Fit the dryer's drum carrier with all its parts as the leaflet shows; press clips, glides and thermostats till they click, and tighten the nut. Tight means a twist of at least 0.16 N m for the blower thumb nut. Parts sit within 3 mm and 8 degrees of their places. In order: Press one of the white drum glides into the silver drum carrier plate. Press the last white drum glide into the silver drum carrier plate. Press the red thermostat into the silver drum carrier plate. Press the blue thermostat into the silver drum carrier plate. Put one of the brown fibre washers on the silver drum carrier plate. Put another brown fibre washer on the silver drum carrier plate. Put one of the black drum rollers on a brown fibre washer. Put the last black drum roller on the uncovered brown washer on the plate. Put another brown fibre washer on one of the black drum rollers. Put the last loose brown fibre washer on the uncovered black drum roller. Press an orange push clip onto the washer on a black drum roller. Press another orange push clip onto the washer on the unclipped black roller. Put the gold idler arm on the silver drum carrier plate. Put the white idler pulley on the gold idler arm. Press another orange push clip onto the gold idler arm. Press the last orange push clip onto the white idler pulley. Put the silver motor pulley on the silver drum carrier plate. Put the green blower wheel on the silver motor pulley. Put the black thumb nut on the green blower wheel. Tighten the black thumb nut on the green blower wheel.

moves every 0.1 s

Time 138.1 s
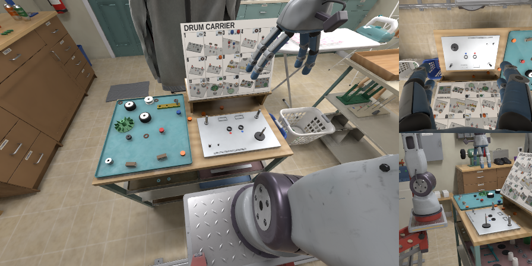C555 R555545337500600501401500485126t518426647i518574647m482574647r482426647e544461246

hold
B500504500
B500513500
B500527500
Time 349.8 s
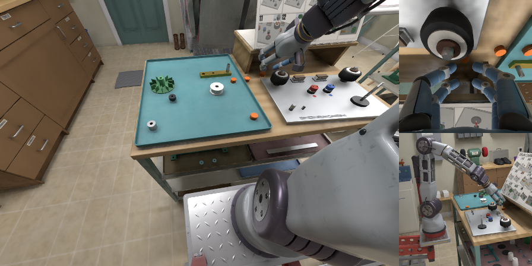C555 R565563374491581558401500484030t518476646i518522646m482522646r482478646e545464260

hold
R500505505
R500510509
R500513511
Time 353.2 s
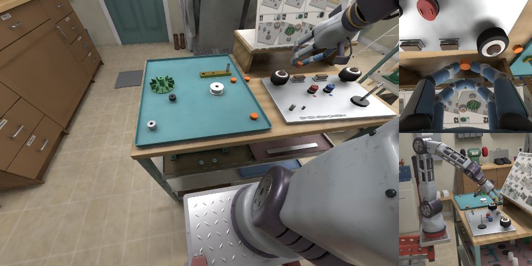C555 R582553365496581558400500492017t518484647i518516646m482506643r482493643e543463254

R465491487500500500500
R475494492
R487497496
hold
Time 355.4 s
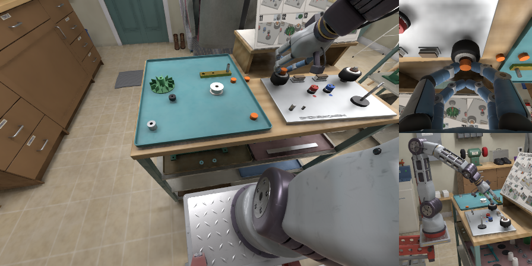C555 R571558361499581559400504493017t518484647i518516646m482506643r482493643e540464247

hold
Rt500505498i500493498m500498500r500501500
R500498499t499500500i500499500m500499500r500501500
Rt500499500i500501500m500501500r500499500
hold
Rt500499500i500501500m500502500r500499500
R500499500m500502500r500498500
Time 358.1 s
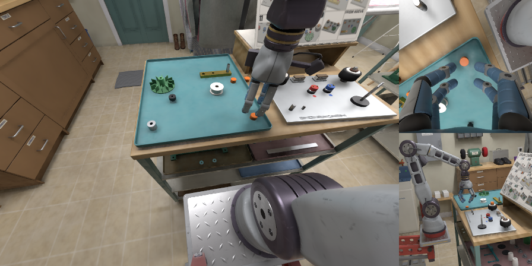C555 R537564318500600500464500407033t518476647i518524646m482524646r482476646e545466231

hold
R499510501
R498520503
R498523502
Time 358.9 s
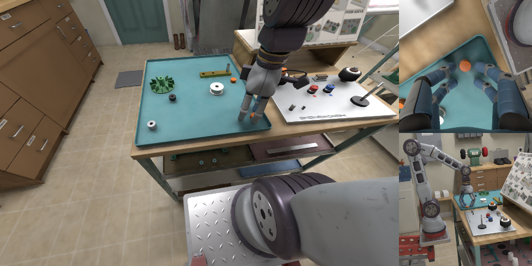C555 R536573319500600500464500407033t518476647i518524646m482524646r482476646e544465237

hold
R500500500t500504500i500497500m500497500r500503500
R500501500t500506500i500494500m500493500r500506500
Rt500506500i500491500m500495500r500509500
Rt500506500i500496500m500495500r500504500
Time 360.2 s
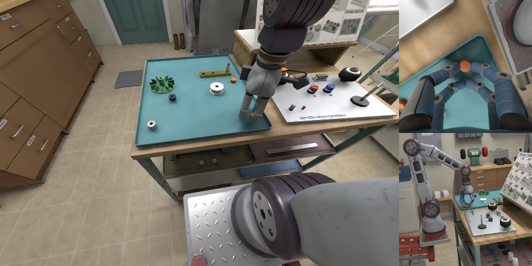C555 R536573319500600500464500407017t518484646i518516646m482507643r482494643e544465237

R500496501
R500488501
R504482502500501500500
R512480506500504500500
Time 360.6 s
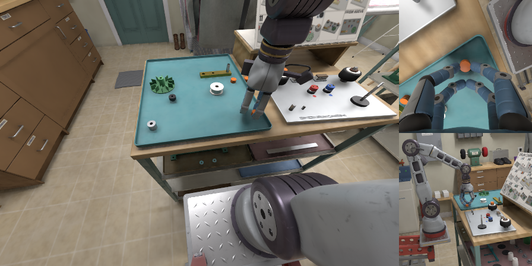C555 R537569319500600500463500407017t518484646i518517646m482507643r482494643e544465235

R525483513500508500500
R539488520500512500500
R548492525500515500500
R551494527500516499500
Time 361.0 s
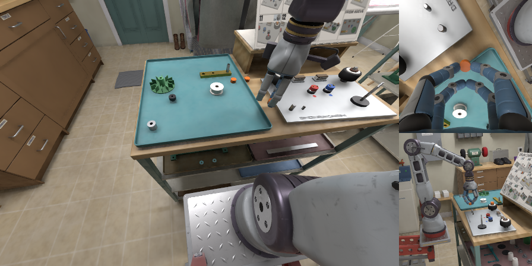C555 R551563326499600500449500414017t518484646i518517646m482507643r482494643e541464240

R551494527500516499500
R551495527500516499500
R552494527500517499500
R552494527500517499500
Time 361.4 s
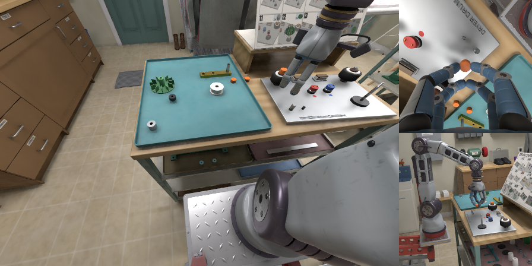C555 R571561337499600500431499427017t518484646i518517646m482507643r482494643e543463255

R551494527500516499500
R551495527500516499500
R551495527500516499500
R551494526500516499500
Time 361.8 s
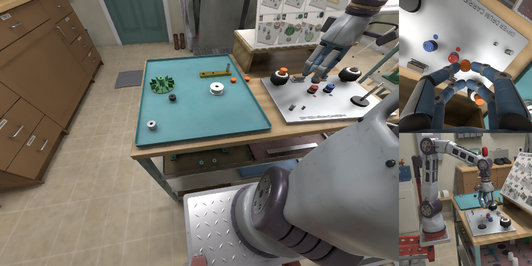C555 R592558348499600500416499445017t518484646i518517646m482507643r482494643e552465270

R551494527501516499500
R551494527501517499500
R551495527500517499500
R551494526500516499500
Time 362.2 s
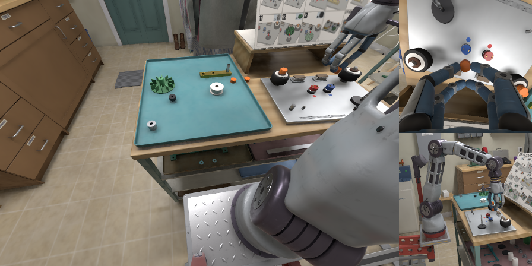C555 R613556359500600500406500466017t518484646i518517646m482507643r482494643e563470283

R551494526500516499500
R549494526500515500500
R542496522500513500500
R531497516501510499500
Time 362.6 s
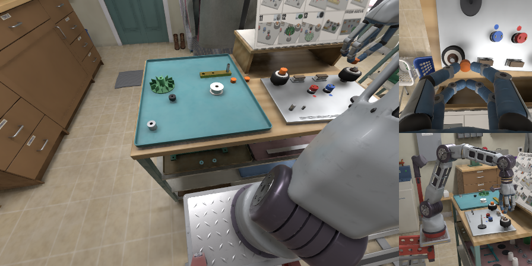C555 R633553369499600500401499486017t518484646i518516646m482507643r482494643e576478295

R519498510501506499500
hold
R502500501500501500500
hold
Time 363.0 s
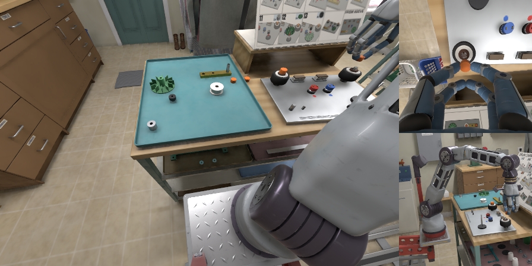C555 R637553372500600500400500492017t518484646i518516646m482507643r482494643e579481298

hold
R501505495
R503510490
R503511490
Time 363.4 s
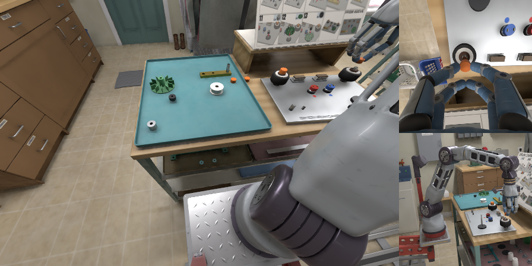C555 R638555370500600500400500492017t518484646i518516646m482507643r482494643e579480297

R501510495
R499509499
R499509500
R500508500
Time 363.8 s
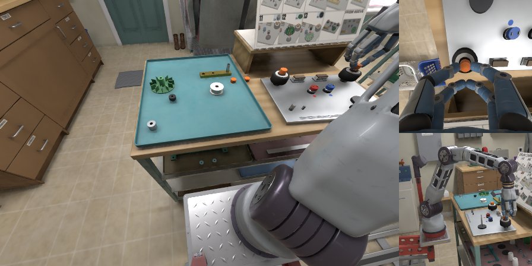C555 R638558368500600500400500492017t518484646i518516646m482507643r482494643e579480297

R500508500
R500506500
hold
R500499500
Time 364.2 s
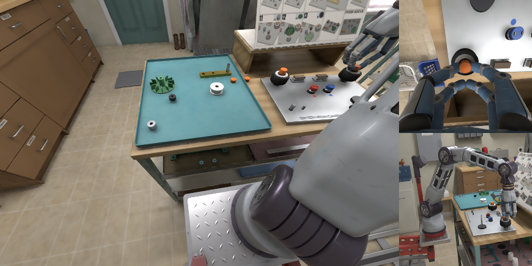C555 R638561368500600500400500492016t518484646i518516646m482507643r482494643e580480297

R500497500
hold
hold
hold
R500498501t500504499i500493498m500499500r500501500
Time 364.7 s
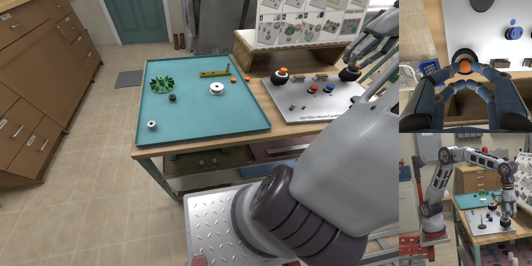C555 R638560368500600500400500492016t518484646i518516646m482507643r482494643e580480297

R500497501t500501500i500499500m500499500r500501500
Rt500499500i500501500m500501500r500499500
hold
Rt500499500i500500499m500502500r500498500
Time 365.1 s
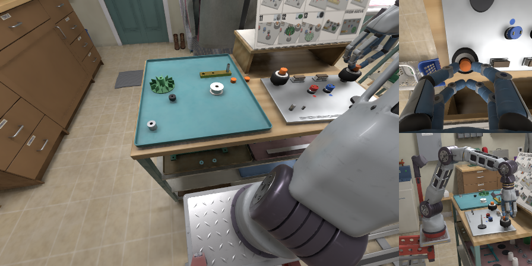C555 R638559369500600500400500492021t518482647i518518647m482508643r482493643e580480297

R500499499i500501500
R500493499t500495499i500505499m500506500r500494500
R499486500t500492500i500508500m500513502r500487502
R492481500500503500500m500514503r500485503
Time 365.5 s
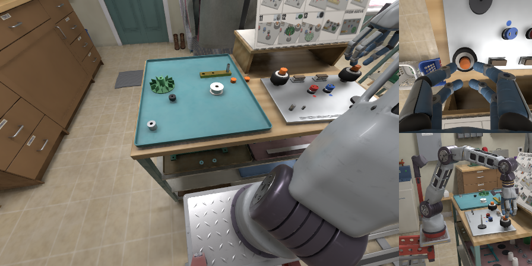C555 R638556369500600500400500492032t518476647i518524646m482517645r482484644e579480297

R481481499500506500500t500496500m500512502r500488502
R465485497500511500500m500507501r500493501
R453491496500515500500r500496501
R446494495500518500500
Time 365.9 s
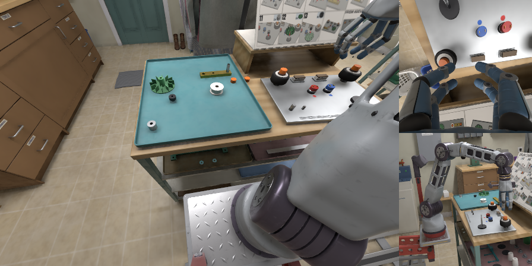C555 R623550367500600501400500509037t518474647i518526646m482526646r482475646e571475292

R444495495500519500500
R444495495500519500500
R444497495500518500500
R444498495499518501500
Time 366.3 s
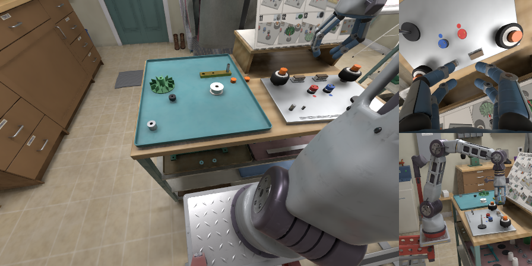C555 R600549365501600501406501535037t518474646i518526646m482526646r482474647e559469283

R444499495500518501500
R445500495500519500500
R444501495500519500500
R444503495500519501500
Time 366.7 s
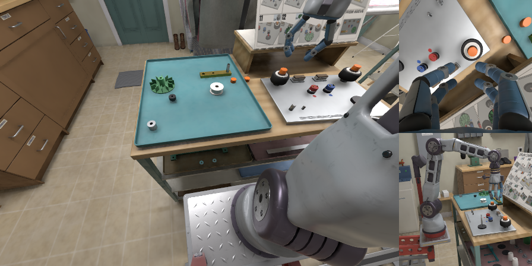C555 R577549363501600500419501558037t518474646i518526646m482526646r482474647e551466276

R445504495500518501500
R445505495500518501500
R445507495500518501500
R444507495500519501500
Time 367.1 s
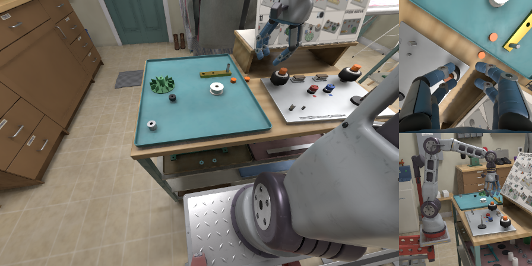C555 R555552361501600500436500577037t518474646i518526646m482526646r482474647e545465271

R445508497500519500500
R445508501500519500500
R447510506500519501500
R450511515500519501500
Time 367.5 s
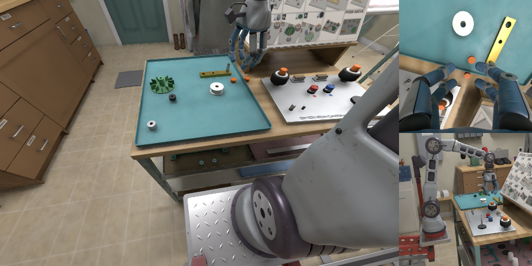C555 R533555362501600500459500591037t518474646i518526646m482526646r482474647e542465272

R454512524500519501500
R459514531500518501500
R466515533500516501500
R477517524501511500500
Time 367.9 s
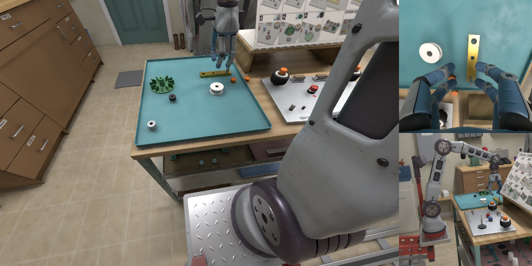C555 R518560373501600500480501598037t518474646i518526646m482526646r482474647e536468285

R488517513501506500500
R496511504
hold
hold
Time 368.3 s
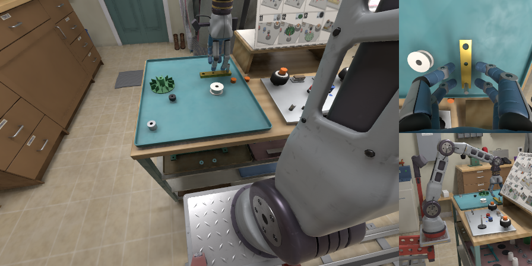C555 R515564376501600500485500599037t518474646i518526646m482526646r482474647e535470290

R500510500500500501500
R500519501
R501523501
R500517500
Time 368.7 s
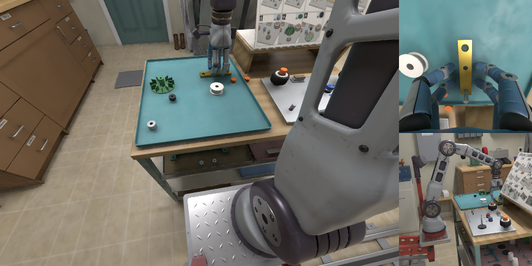C555 R515571376500600500485500599037t518474646i518526646m482526646r482474647e534471292

R500510499
R500504500
hold
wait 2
Rt500503500i500497500m500497500r500504500
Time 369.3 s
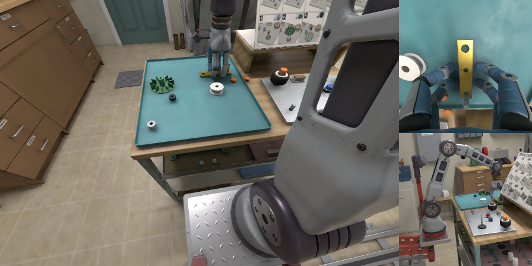C555 R515573376500600500485500599037t518474646i518526646m482526646r482474647e534471293

R500501500t500507500i500493500m500494500r500505500
Rt500510500i500490500m500491500r500505500
Rt500505500i500495500m500496500r500505500
Rt500504500m500496500r500505500
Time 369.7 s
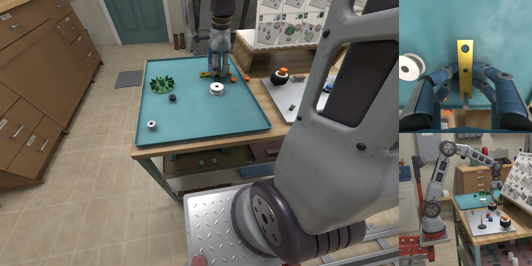C555 R515573376500600500485500599024t518481647i518520647m482520647r482480647e534471293

Rt500505498i500493498m500494498r500506498
Rt500513495i500480492m500482493r500518493
R500499500t500521490i500469485m500471486r500528486
R500492500t500523489i500467483m500469484r500530484
R500484500i500468484m500470485r500530485
R499477500t500522490
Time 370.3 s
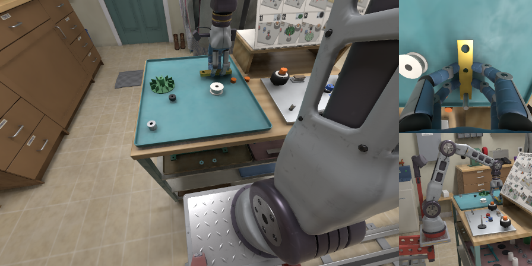C555 R515571376500600500485500599020t518483646i518518646m482518646r482482646e535471292

R501475499r500529486
R508479491500501500500
R518486482
R527488472
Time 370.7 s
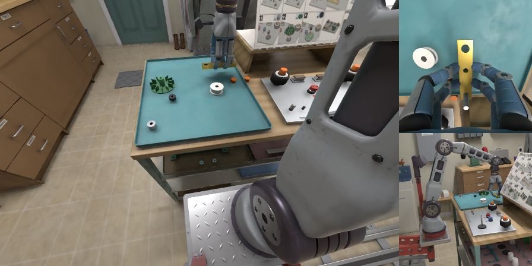C555 R519563373500600500486500599020t518483646i518518646m482518646r482482646e537469286

R533488467500501500500
R538487465
R541489467499501499500
R544491470499502499500
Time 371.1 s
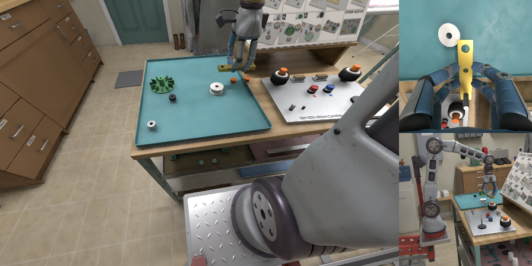C555 R533558359500600501487499599020t518483646i518518646m482518646r482482646e541465270

R545493472
R547496474500501500500
R548499476500501500500
R548502476
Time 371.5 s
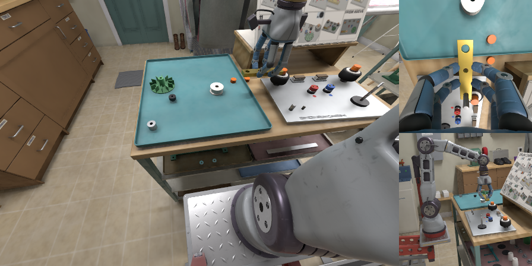C555 R552556349499600501489499599020t518483646i518518646m482518646r482482646e543464260

R548504476499501499500
R548506476499501499500
R548508476500502499500
R546509477
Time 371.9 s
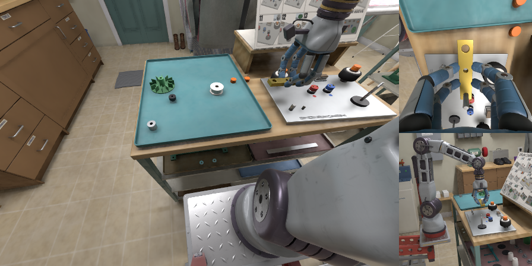C555 R572559339499600500491499600020t518483646i518518646m482518646r482482646e543463255

R542510479
R533509484499501499500
R523507489
R512503495
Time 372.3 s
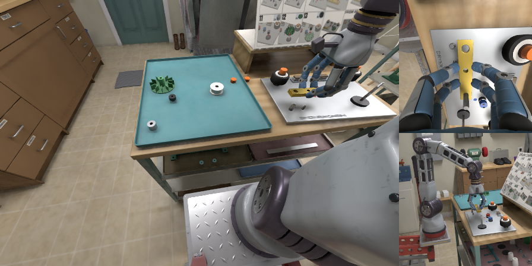C555 R585562332500600500492500600020t518483646i518518646m482518646r482482646e544463255

hold
hold
R500500500
hold
R499501497
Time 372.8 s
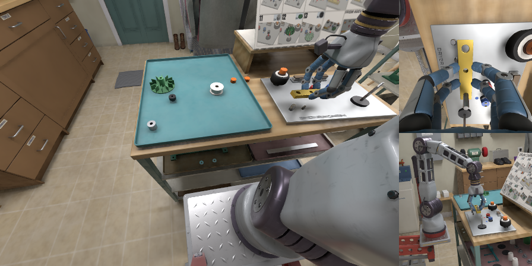C555 R587563331500600500492500600020t518483646i518518646m482518646r482482646e544463256

R497504491500499500500
R496506486
R496508486500499500500
R498507490
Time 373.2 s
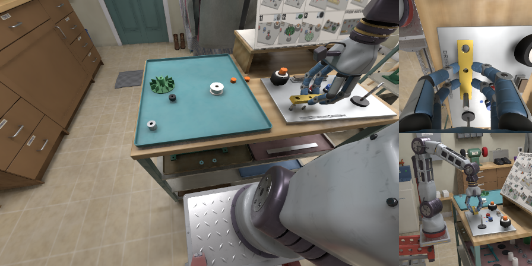C555 R585565327500600500491500600020t518483646i518518646m482518646r482482646e542463253

R499507494
R500508498
R499512500
R500513500
